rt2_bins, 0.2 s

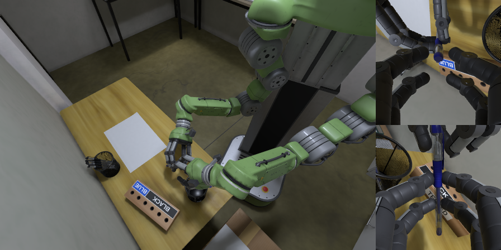R 490 -311 141, 89 32 -31, 45 -64 62, 4, tips 18 -10 147, 18 10 147, -18 9 147, -18 -10 146. L 513 -271 186, -1 -70 -72, 29 68 -67, 22, tips 18 19 146, 18 -19 147, -18 -18 147, -18 18 146. Base. Camera 694 -109 805, -48 -32 -82, -50 87 -4

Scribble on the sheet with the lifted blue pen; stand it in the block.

0 128 128 128 128 128 128 255 128 128 128 128 128 128 128 128 128 128 128 128 127 130 127 129 145 144 216 128 126 129 128 131 128 128 130 128 128 126 129 128 128 128
